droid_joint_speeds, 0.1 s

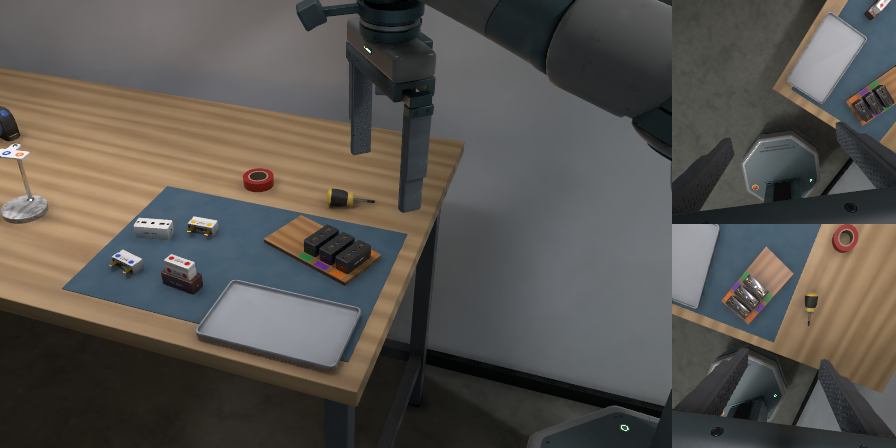R joints -8 133 6 119 127 -68 54, 442 -433 300, -1 -1 -100, -46 -89 1, 87. L joints 112 0 -89 72 111 -97 74, 593 -107 332, 0 0 -100, 0 -100 0, 128. Torso joints 667. Camera 909 549 761, -30 -76 -57, -93 36 0

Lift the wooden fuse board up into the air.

[-0.68, 0.12, 0.69, -0.47, 0.01, -0.16, 1.36, 0.32, 0.00, 0.01, 0.00, 0.02, 0.00, 0.01, 0.01, 0.00, 0.004]
